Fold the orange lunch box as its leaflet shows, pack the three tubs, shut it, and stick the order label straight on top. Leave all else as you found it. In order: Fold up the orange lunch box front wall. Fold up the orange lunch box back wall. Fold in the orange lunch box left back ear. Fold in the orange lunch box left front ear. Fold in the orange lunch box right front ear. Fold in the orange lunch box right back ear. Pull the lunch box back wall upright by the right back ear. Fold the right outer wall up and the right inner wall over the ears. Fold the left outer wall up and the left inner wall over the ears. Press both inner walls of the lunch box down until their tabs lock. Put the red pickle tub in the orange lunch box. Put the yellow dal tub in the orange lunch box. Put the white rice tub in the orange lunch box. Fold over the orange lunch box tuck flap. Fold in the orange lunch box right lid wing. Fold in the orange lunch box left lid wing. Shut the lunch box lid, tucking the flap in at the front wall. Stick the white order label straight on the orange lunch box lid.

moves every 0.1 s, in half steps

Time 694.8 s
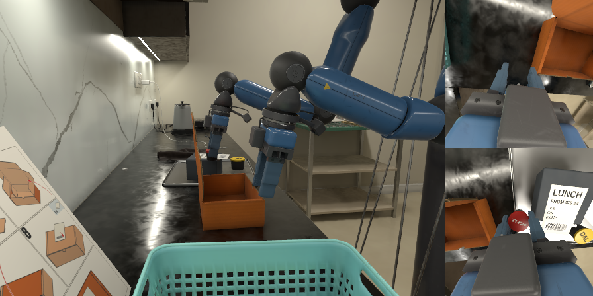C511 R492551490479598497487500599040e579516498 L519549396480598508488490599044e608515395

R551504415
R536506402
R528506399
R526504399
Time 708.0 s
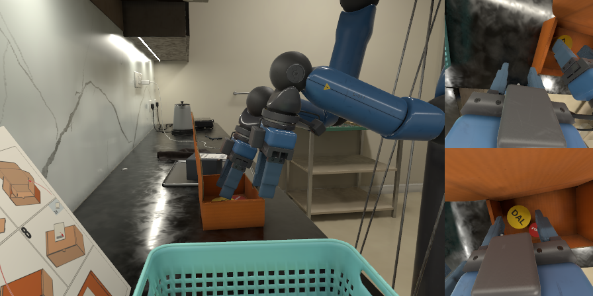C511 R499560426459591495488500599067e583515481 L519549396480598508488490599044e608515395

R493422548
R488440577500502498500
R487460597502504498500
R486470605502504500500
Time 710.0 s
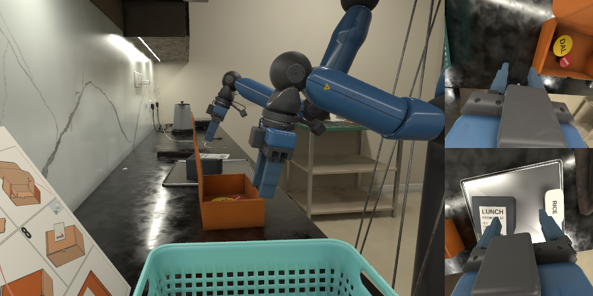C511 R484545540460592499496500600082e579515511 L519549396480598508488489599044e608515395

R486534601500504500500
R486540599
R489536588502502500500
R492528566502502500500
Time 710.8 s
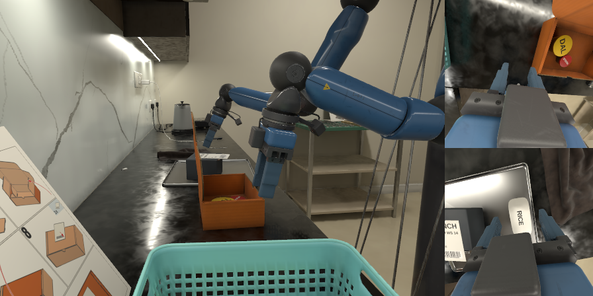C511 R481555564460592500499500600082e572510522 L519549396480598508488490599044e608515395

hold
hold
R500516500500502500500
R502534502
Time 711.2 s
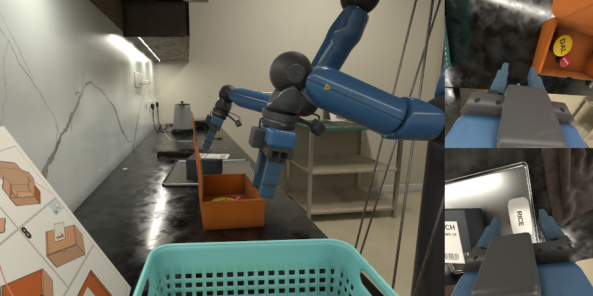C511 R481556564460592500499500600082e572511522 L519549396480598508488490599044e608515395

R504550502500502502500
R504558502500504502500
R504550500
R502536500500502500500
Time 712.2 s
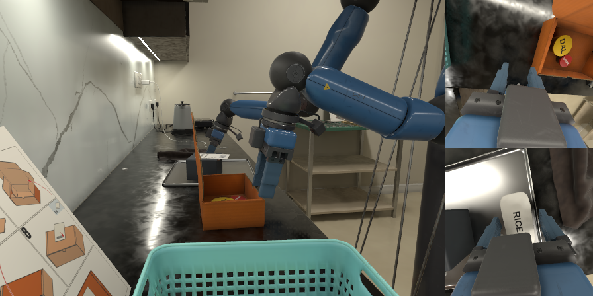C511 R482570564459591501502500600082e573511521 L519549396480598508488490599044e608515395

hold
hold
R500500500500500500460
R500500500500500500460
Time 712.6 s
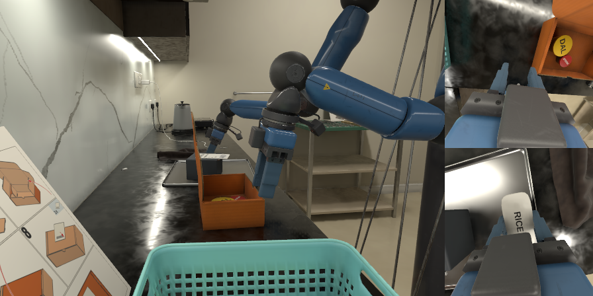C511 R482570565459591501502500600055e573511521 L519549396480598508488490599044e608515395

R500500500500500500490
R500500500500500500490
R500500500500500500490
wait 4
R500474500
R500446498
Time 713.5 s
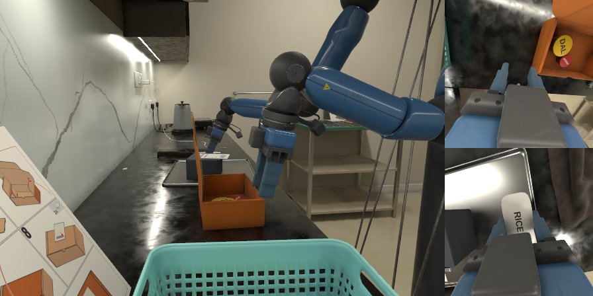C511 R482566565459591501502500600055e573511521 L519549396480598508488490599044e608515395

R502422494500498500500
R505412482500496500500
R513422455500496500500
R518444427500496500500
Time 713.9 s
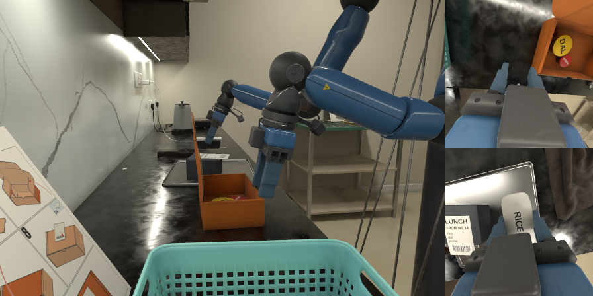C511 R484550557459591500499500600055e575512519 L519549396480598508488490599044e608515395

R521468411
R523482405500496500500
R525488403
R525488403498498500500
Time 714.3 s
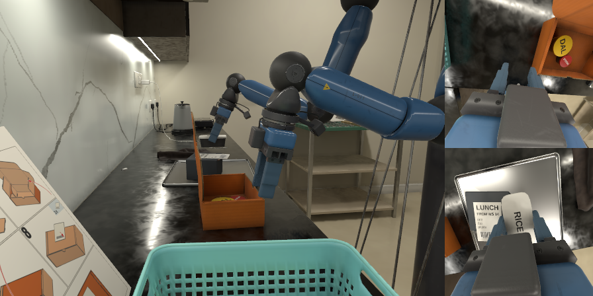C511 R488546539459591500498499600055e582516510 L519549396480598508488490599044e608515395

R523488403498496500500
R523488403
R525488405500496500500
R525488403
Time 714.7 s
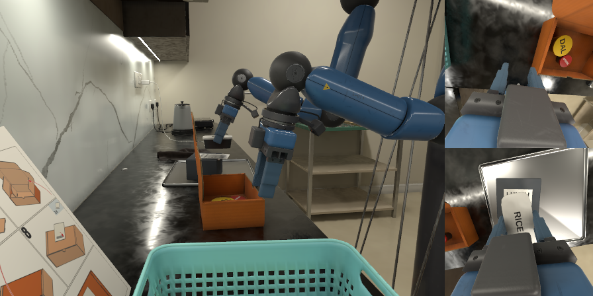C511 R494543515460591499495499600055e590519503 L519549396480598508488490599044e608515395

R525488403498498500500
R523488405498496500500
R521492405
R517498403500496500500
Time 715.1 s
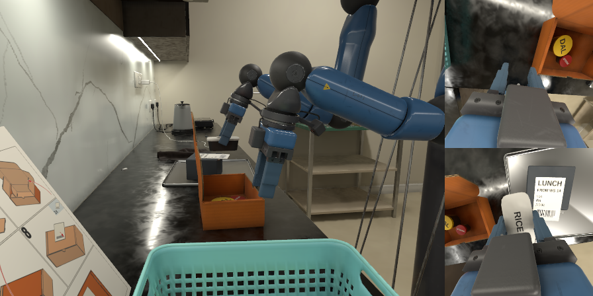C511 R499542494460591498493499600055e596519500 L519549396480598508488490599044e608515395

R509506402
R503514402498496500500
R499520402
R495524404498496500500
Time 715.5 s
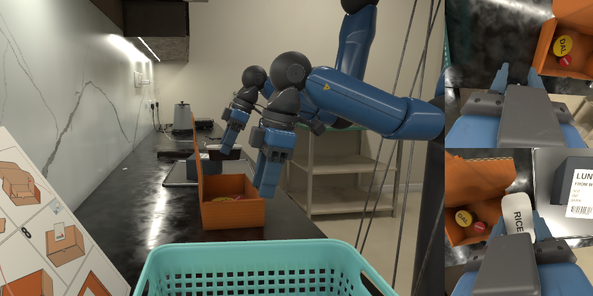C511 R499545475460591497491500600055e595519497 L519549396480598508488490599044e608515395

R493526405
R495524410500496502500
R496518426
R499514446498498500500
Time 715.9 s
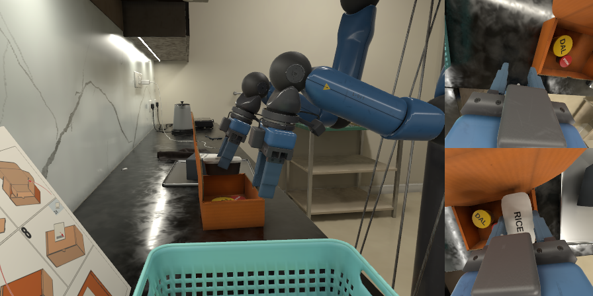C511 R498550456459591496489499599055e591518492 L519549396480598508488490599044e608515395

R499506474
R500500494
hold
hold
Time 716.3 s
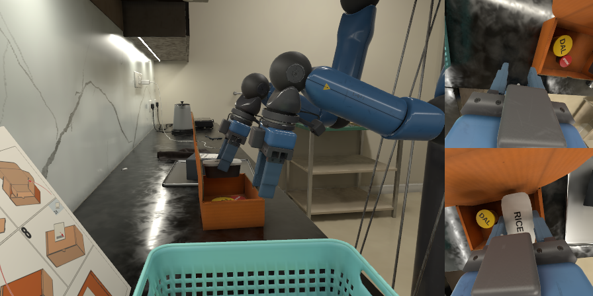C511 R498551452459591495489500599055e590518491 L519549396480598508488490599044e608515395

R500512500
R500530500
R500544500
R500552500500498500500
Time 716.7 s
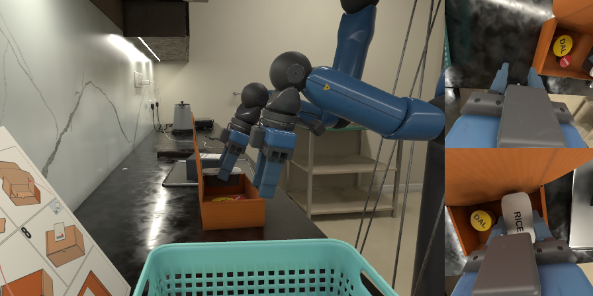C511 R498557452460591495489500599055e591518492 L519549396480598508488490599044e608515395

R500554500
R500552502
R502542502
R502530500
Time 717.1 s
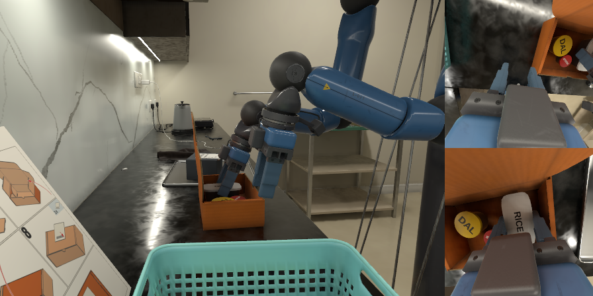C511 R498570452460591495488500599055e592519493 L519549396480598508488490599044e608515395

R500514498
hold
hold
hold
R502504500500500500510 L491502518504500502500
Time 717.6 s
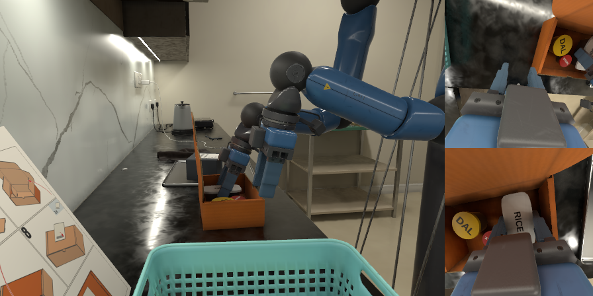C511 R497570452460591495488500599055e592519492 L519549396480598508488490599044e608515395

R502500500 L480502537508500506500
R504484500 L471500552511500511500
R504464500 L469500558513502511460
R506458500 L473500553511502511460
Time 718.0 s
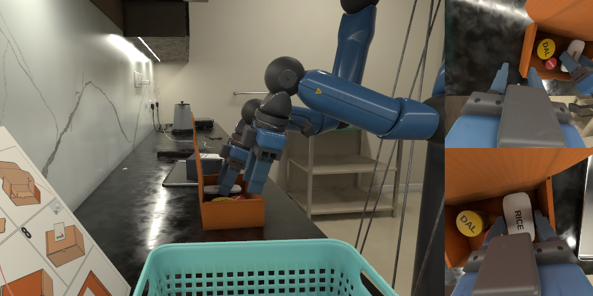C511 R498567452460591495488500599065e592519493 L514550406474595516489481598044e606514397

R506458500502496502500 L482498537508500508460
R502454502512482507500 L493498520504500504462
R498448502522468509500 L498500506
R494446500525462511500 L500500500
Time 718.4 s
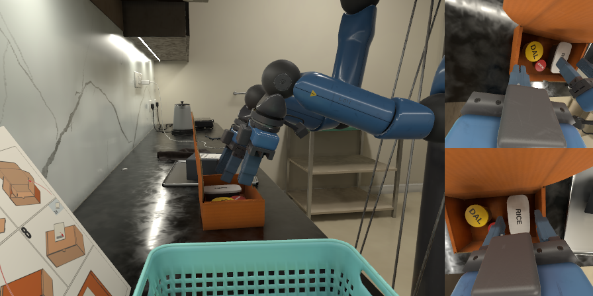C511 R499556453456590497475491596065e593519493 L511550412470594519490477597000e606514398

R490444497525462513500
R488444497527462514500
R488446497527460514500
R486446497525460513500
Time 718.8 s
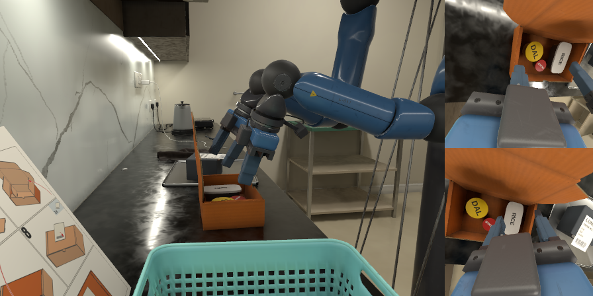C511 R497546452449586500452472583065e592518491 L511550412470594519491477597000e606514398

R486444497525462513500
R486444495525462511500
R486446495527462512479
R486446495527460514500
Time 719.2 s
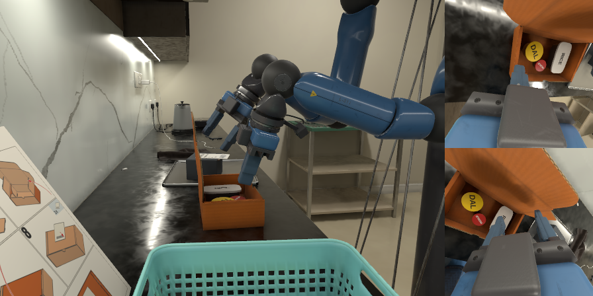C511 R493532451440580500433450554065e590518490 L511550412470594519491477597000e606514398

R486446495525460513500
R484444495525462513500
R486446495525462513500
R486446493525462513500
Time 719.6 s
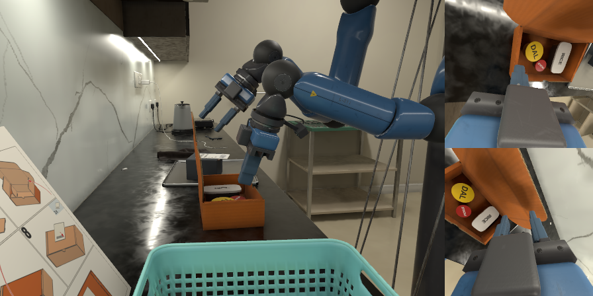C511 R490520450433574496427435521044e588517489 L511550412470594519491477597000e606514398

R486446493525462513500
R490458495519468511500
R494470496514478507500
R496484498508490504500
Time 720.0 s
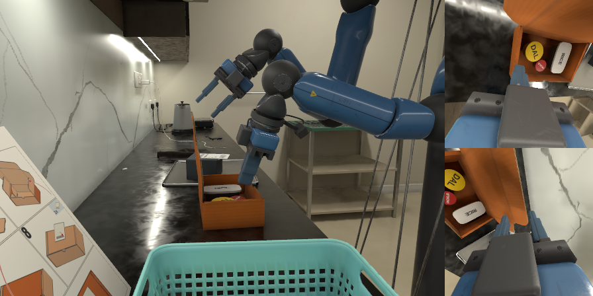C511 R488511449429570490431428493044e585517487 L511550411470594519491477597000e606514398

hold
R502500500500500500500
hold
R500500500 L500502500
R496510500 L498516500
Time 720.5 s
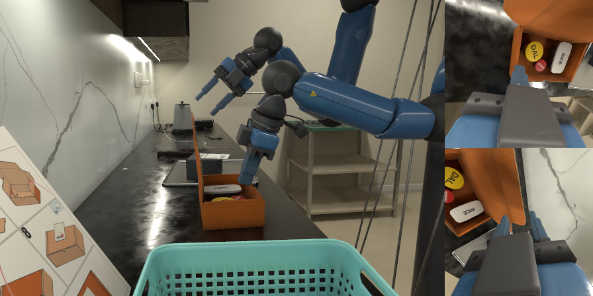C511 R487510449428569490431428492044e585517487 L511550412470594519491477597000e606514398

R488522497500500502500 L498532498502500500500
R478530497500500504500 L498538498
R470532496500500504500 L500534498
R472526496 L500530500
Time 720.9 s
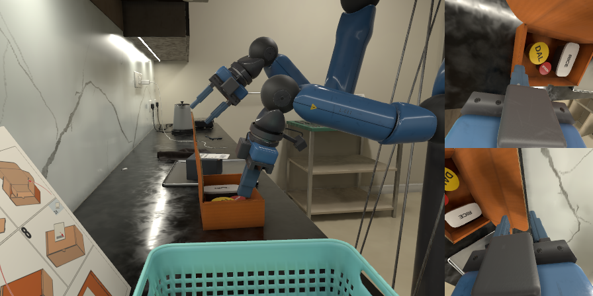C511 R483516448427568490433426492044e585517488 L511557411470593520491477597000e607515398

R484516497500498502500 L500524500
R506508500 L500514500
R526506503500500500480
R534508504
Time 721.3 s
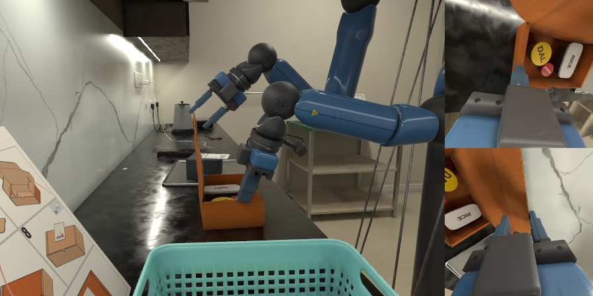C511 R484518448426567490434426491044e587517489 L511559411470593520491476597000e607515398

R532514504500500500460
R518514503500500500460
R504508500500500498460
R498508500502500498466
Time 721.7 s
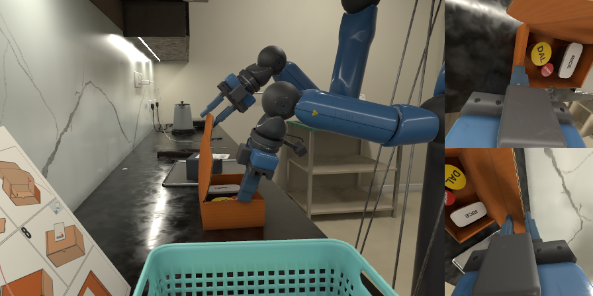C511 R489519449426566490434425492020e592518491 L511559411470593520491476597000e607515398

hold
hold
hold
R496496500500500502500
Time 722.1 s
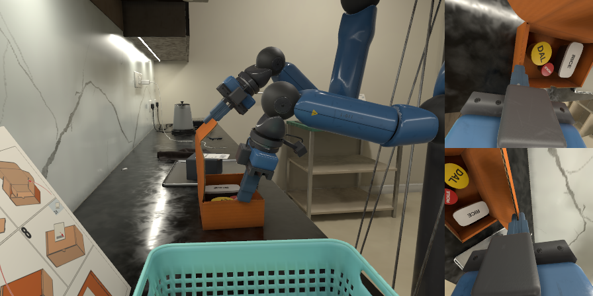C511 R489521449427568490433427491002e592518491 L511559411470593520491476597000e608515398

L502510500
hold
R498494502500500508500
R500498502497502522500
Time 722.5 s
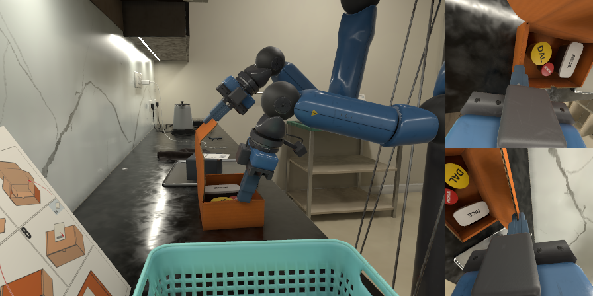C511 R489521448427568490433426491002e592518491 L511559411470593520491476597000e608515398

R502504502494502538500
R504508504493502548500
R506510504493502552500
R504510502493500552500
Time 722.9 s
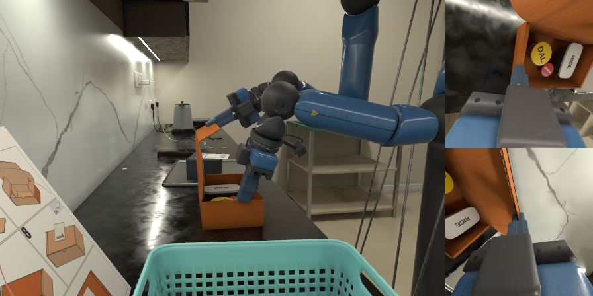C511 R490523449410541488459409495002e606520500 L510559411469593520491476597000e608515398

R502510500493500550500
R500510498496500542500
R500508498496498532500
R498506500496500528500
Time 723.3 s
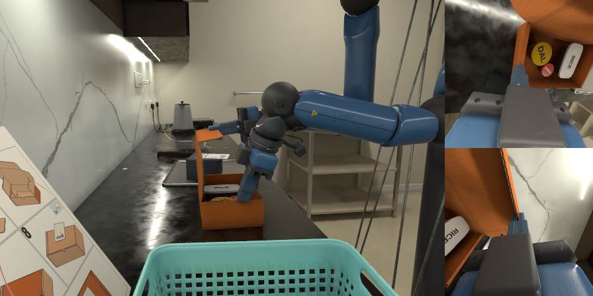C511 R491526449402511487489401499002e612520505 L510560411469593520491476597000e608515398

R498506500497500526500
R498506500497502526500
R498508500497502526500
R496508502497502526500
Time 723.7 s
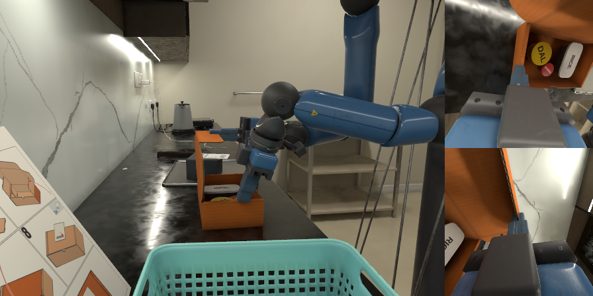C511 R491528449401494486506400501002e612520504 L510560411469593520491476597000e608515398

R496508502497502526500
R496510502496504528500
R496510502496504530500
R496508500497502520500
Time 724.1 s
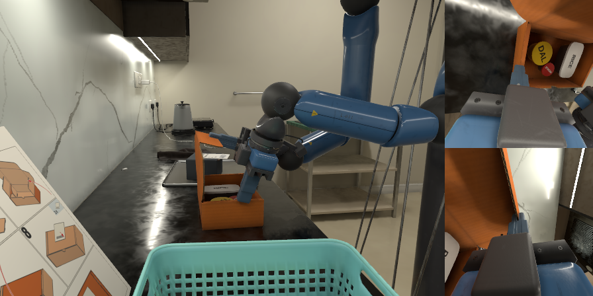C511 R490530449406469486531405504002e607520500 L511560411470593520491476597000e608515398

hold
R498502502500502500500
hold
hold
R498502502500502500540
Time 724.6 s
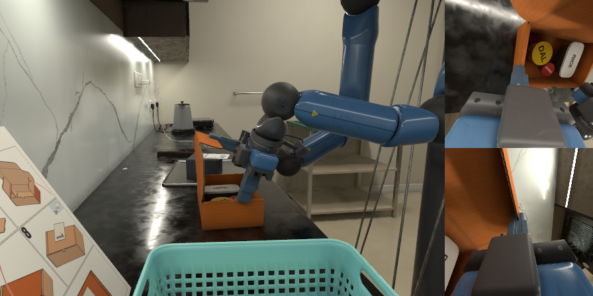C511 R490530449407466487534406505002e605520500 L511560411470593520491476597000e608515398

R498502502500502500540
R498502502500502500540
R498500500500502500537
R500500500
